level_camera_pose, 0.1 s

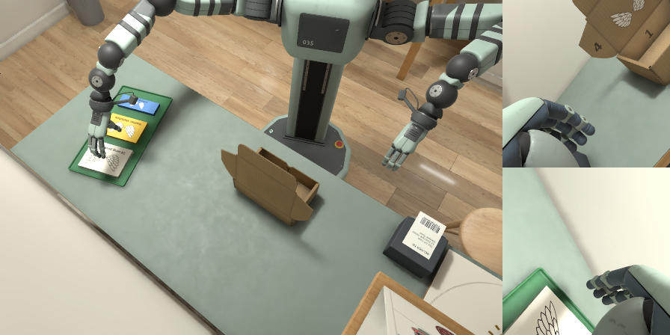R -462 922 604, -1 100 -1, -34 -2 -94, 81, tips 13 -12 103, 18 91 104, 3 91 105, -10 92 102. L 363 862 501, -11 99 -11, 62 16 77, 44, tips 13 -11 105, 18 -68 105, 3 -68 105, -10 -68 102. Base. Camera 1878, -2 88 48, 100 3 0
R385731401499600499466498406081t500500500i500500500m500500500r500500500 L591715375489599489562516577044t500500500i500500500m500500500r500500500 B500500500

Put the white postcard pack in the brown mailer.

R379735404499600497468497405081t499490494i500510493m500510493r500509494 L591715375489599489562515577044
